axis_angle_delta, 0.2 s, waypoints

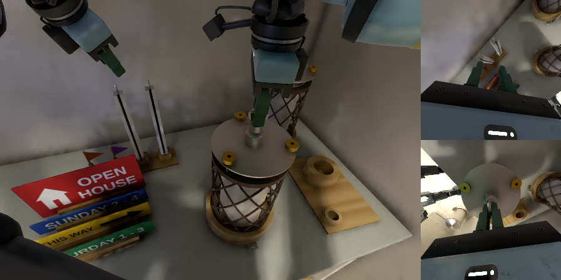R 472 34 1134, 0 1 -100, 98 20 0, 7. L 496 340 1177, 49 10 -87, -36 -88 -30, 36. Base. Head 18 44. Camera 175 26 1352, 68 22 -70, 31 -95 0

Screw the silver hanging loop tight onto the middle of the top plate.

right position: -0.1 0.0 -0.1; rotation: -0.01 0.02 -1.00 28.0; gripper: 0.0
left position: 0.0 0.0 0.0
base: 0.0 0.0 0.0
head: -0.1 0.0
